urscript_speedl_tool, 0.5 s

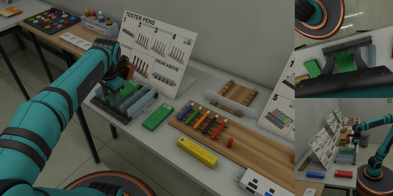R -179 633 689, -9 99 9, -75 -13 65, 53. Base. Camera 734, -4 68 73, 100 5 0

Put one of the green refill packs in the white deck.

speedl(in_tool([-0.001, -0.009, 0.034, 0.12, 0.01, 0.00]), a=5)
rq_move(154)
set_base([0.000, 0.000, 0.000])
